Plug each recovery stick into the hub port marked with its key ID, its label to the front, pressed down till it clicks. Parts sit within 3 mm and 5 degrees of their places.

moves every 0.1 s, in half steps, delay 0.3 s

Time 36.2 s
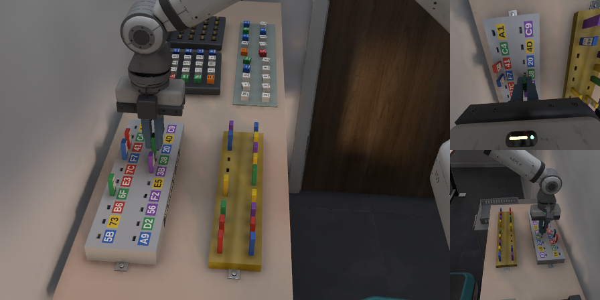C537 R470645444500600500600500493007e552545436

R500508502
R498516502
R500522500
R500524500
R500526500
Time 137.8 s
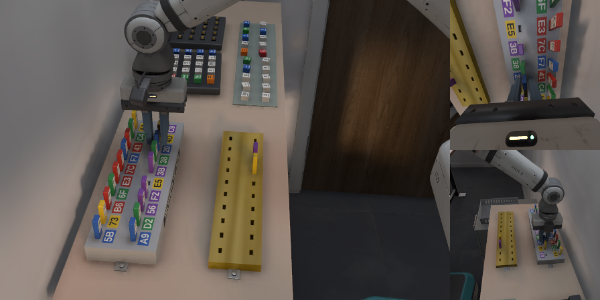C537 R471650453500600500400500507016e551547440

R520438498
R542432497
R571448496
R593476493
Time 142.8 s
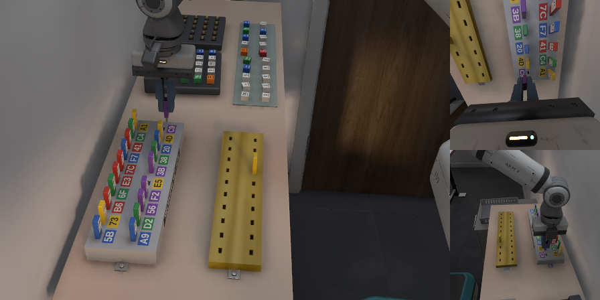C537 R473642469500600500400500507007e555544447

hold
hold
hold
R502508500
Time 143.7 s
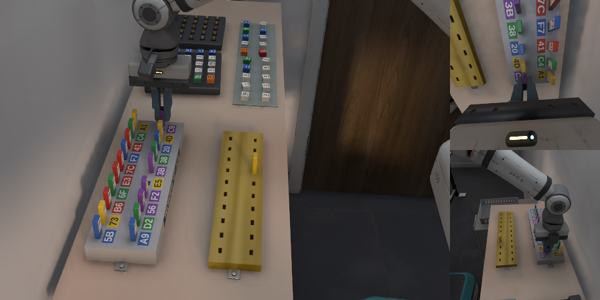C537 R472648469500600500400500507007e552547448

R500524500
R500522500
R500512500
R500500500
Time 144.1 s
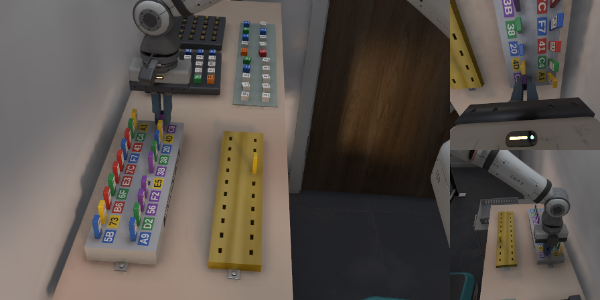C537 R472650469500600500400500507007e551549448

R500498500
hold
hold
R500498500500500500510
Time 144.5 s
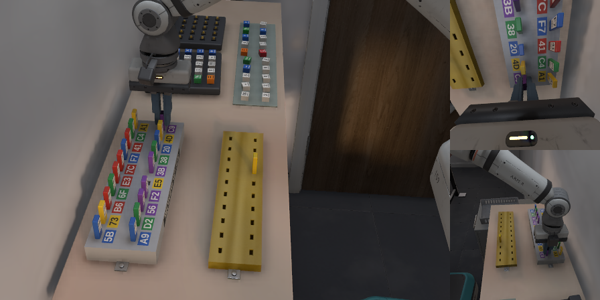C537 R472650469500600500400500507007e551549448

R500500500500500500509
hold
R500496500500500500507
R500476500
R504454497
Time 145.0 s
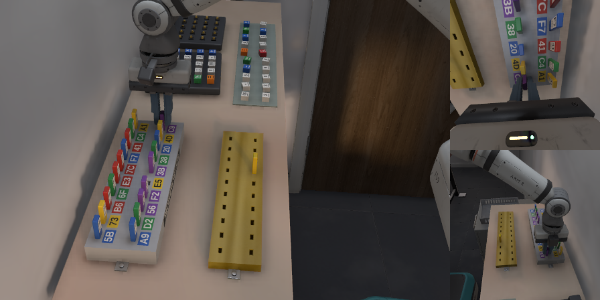C537 R472650469500600500400500507016e551549448

R521436485
R543430473
R569452457
R587480445
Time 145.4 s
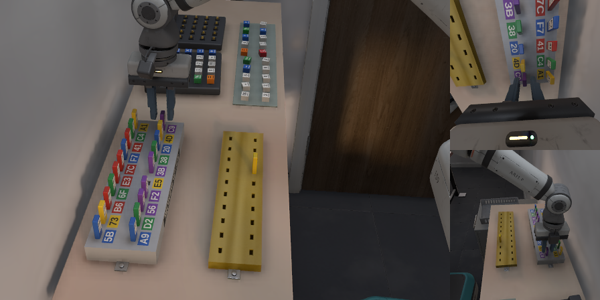C537 R472645469500600500400500507023e553547448

R594498440
R594498440
R592500442
R590504443
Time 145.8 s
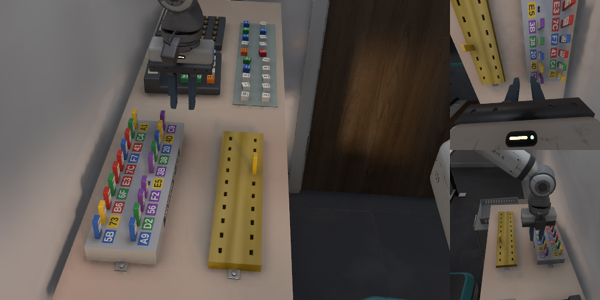C537 R485636461500600500400500507023e564533443

R583512448
R571520457
R549530470
R529536480
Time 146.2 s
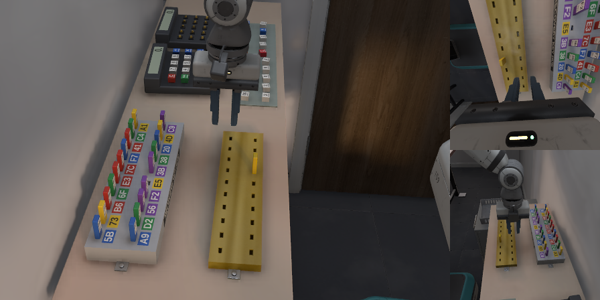C537 R505636449500600500400500507023e578522436

R514534491
R505524497
R502512500
hold
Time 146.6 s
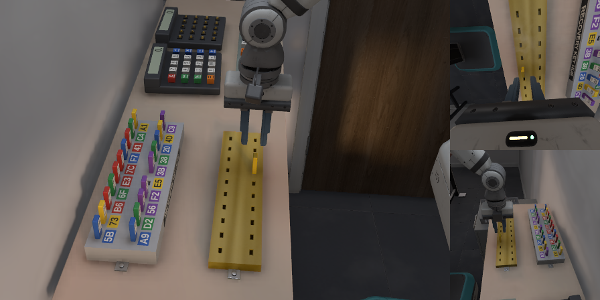C537 R516642442500600500400500507023e583520433

hold
hold
R500518500
R500536500
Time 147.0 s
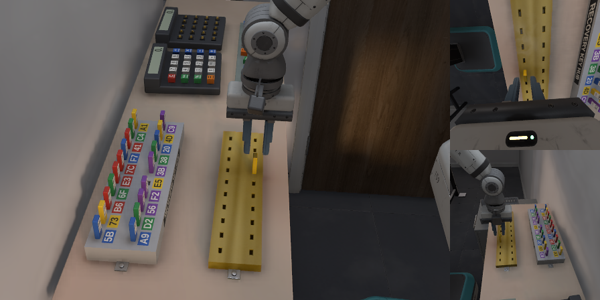C537 R517645441500600500400500507023e581521434

R500542500
R500534500
R502520500
hold
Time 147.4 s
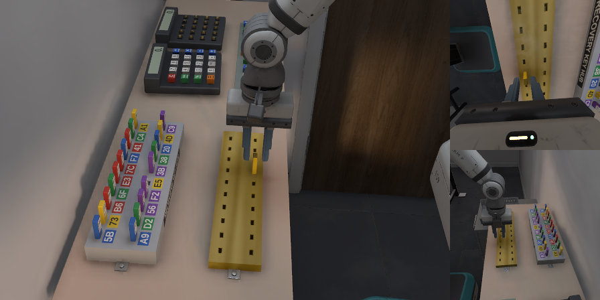C537 R517650441500600500400500507023e578522434

hold
R500498500500500500477
hold
R500500500
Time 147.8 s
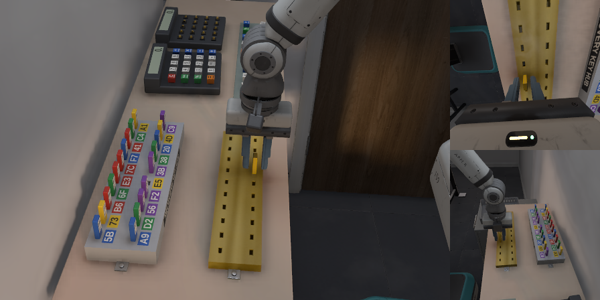C537 R517654441500600500400500507023e575524434

hold
hold
hold
R500496500
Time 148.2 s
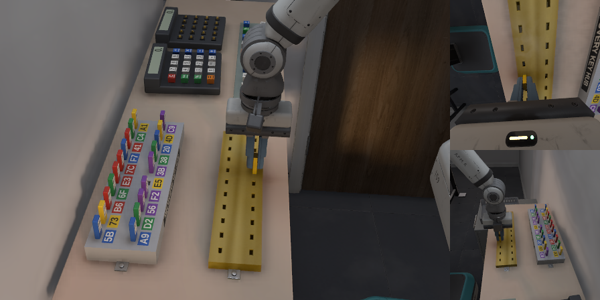C537 R517654441500600500400500507007e575524434

R500480500
R496458499
R476442495
R451438488
R424454479
R409476476
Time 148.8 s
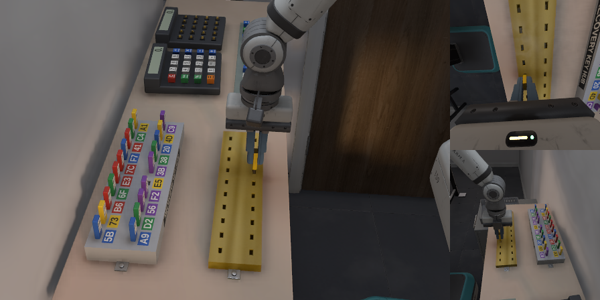C537 R517649441500600500400500507007e578522434

R401492473
R401498473
R403500473
R407502474
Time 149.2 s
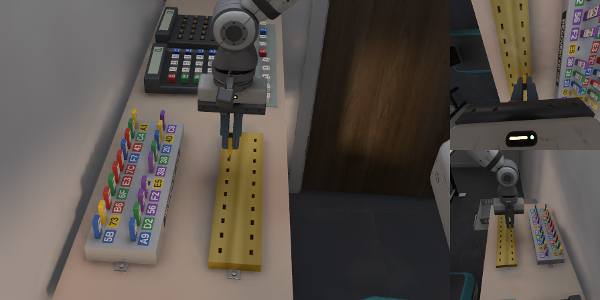C537 R503640437501600500400501507007e575524432

R416506477
R429510480
R448518486
R465524491
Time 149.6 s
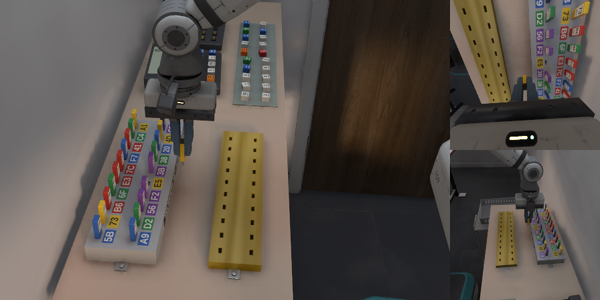C537 R482639432501600500400501507007e561534429

R483524495
R494518499
R500508500
hold
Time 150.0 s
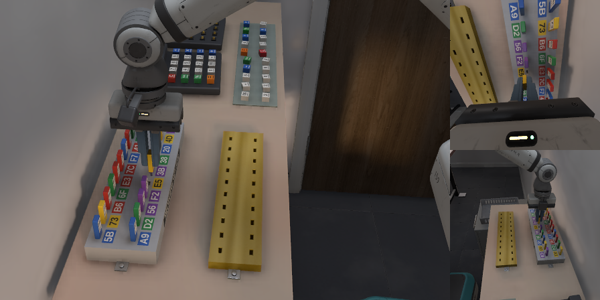C537 R470643428501600500400501507007e553544428

hold
hold
R500508500
R500518500
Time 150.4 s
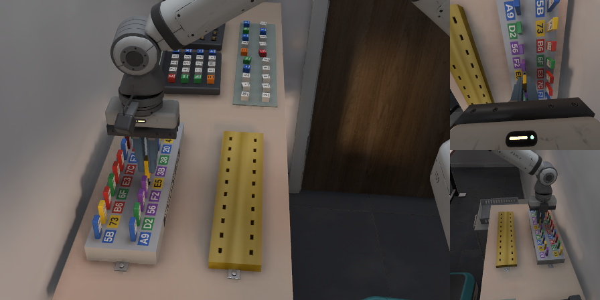C537 R469645428500600500400500507007e551545428

R500524500
R500524500
R500524500
R500528500
R500524500
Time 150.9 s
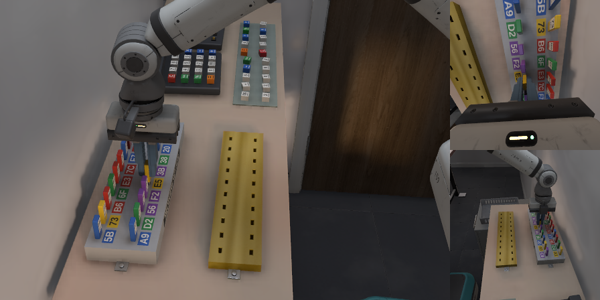C537 R469648428500600500400500507007e550546428

R500522500
R500512500
R500500500
R500498500
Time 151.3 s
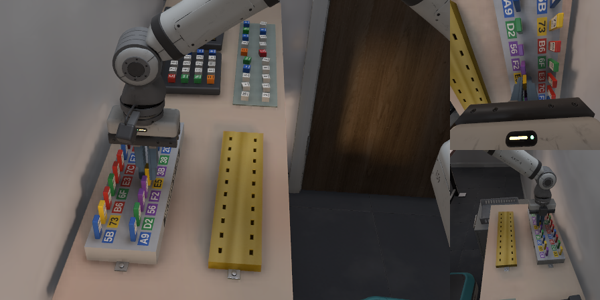C537 R469650428500600500400500507007e550547428

hold
hold
R500498500500500500510
R500498500500500502505
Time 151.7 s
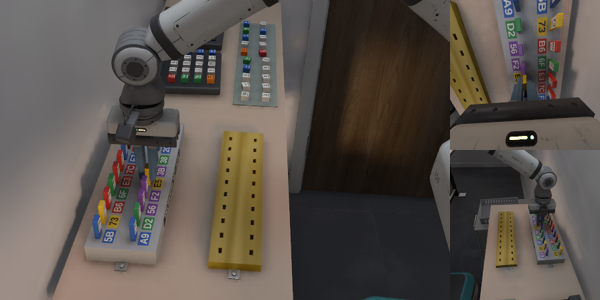C537 R469650428500600500400500507007e550547428

hold
hold
R500488500500500500511
R500468500
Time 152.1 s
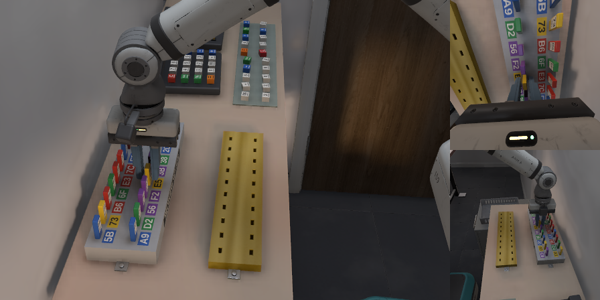C537 R469650428500600500400500507012e550547428

R505444495
R514424487
R528422470
R547436450
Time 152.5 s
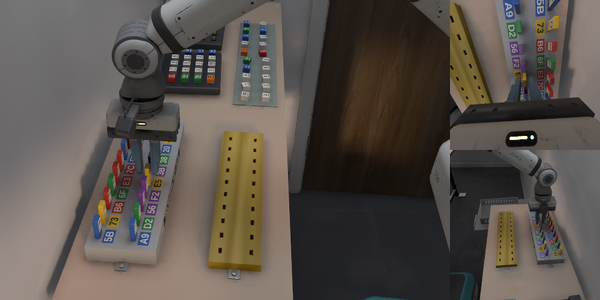C537 R469645428500600500400500507021e551545428

R560454437
R566464431
R562474434
R555482440
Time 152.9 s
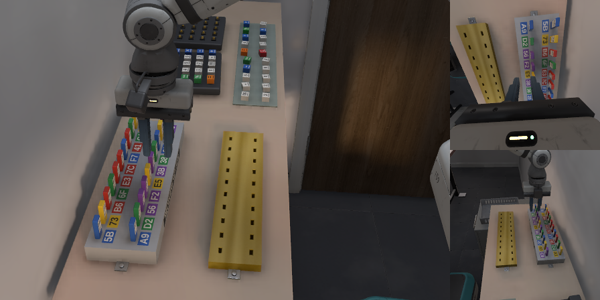C537 R477631420499600500400499507023e560536425

R547488450
R539490461
R529492472
R518496480
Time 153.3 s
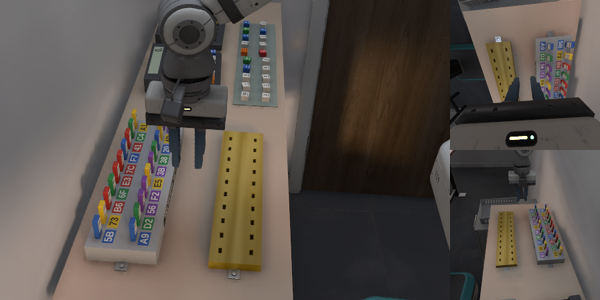C537 R489626407499600501400499507023e571527420

R510498488
hold
hold
hold
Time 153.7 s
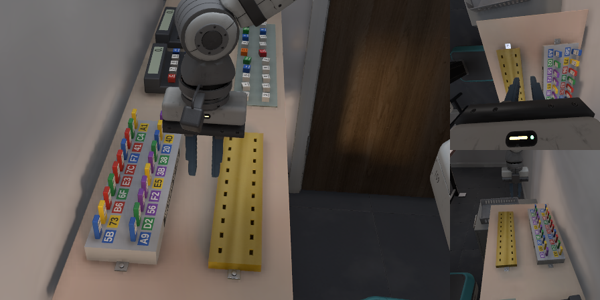C537 R495625402499600501400499507023e575524417

hold
hold
hold
R500502500
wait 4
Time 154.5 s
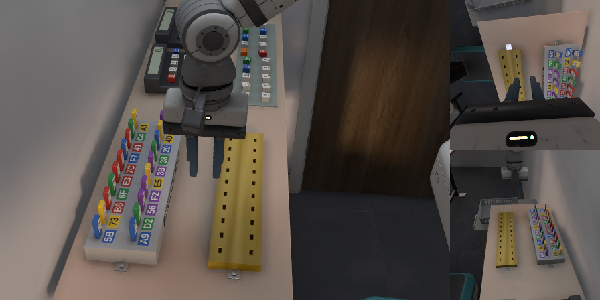C537 R495625401500600500400500507023e576524417

hold
hold
hold
hold
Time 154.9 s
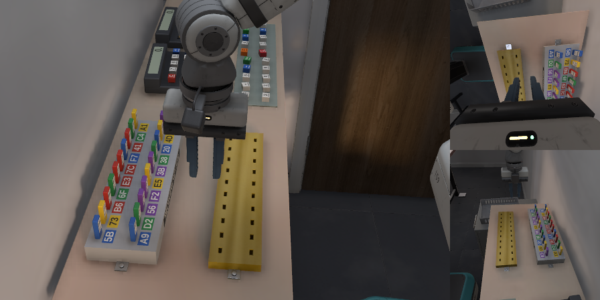C537 R495625401500600500400500507023e576524417

hold
hold
hold
hold
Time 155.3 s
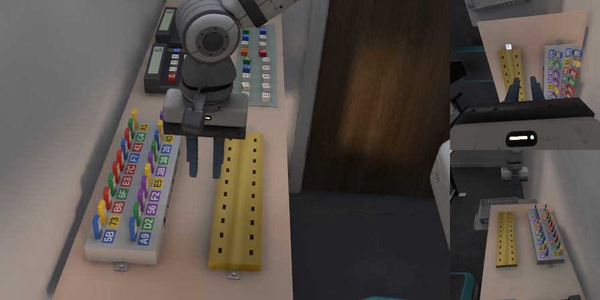C537 R495625401500600500400500507023e576524417

done
